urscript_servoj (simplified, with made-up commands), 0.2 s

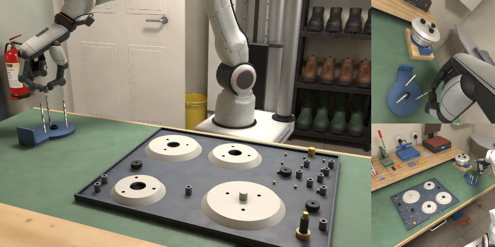R joints 36 13 88 -7 47 -20, 620 -362 941, 1 -1 -100, 86 -51 2, 0, tips 24 50 154, 26 79 157, 9 63 92, -14 59 81, -31 59 74. Torso joints 321. Base. Camera 1359 528 1263, -81 -46 -36, -50 87 0
servoj([0.6245, 0.2346, 1.5428, -0.1294, 0.8202, -0.3506])
rq_move(255)
set_thumb([0.024, 0.050, 0.154])
set_index([0.026, 0.079, 0.157])
set_middle([0.009, 0.063, 0.092])
set_ring([-0.014, 0.059, 0.081])
set_little([-0.031, 0.059, 0.074])
set_torso([0.321])
set_base([0.000, 0.000, 0.0000])

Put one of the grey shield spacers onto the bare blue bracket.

servoj([0.6205, 0.2296, 1.5649, -0.1184, 0.7822, -0.3380])
rq_move(254)
set_thumb([0.025, 0.054, 0.153])
set_index([0.027, 0.076, 0.155])
set_ring([-0.014, 0.059, 0.082])
set_little([-0.030, 0.058, 0.075])
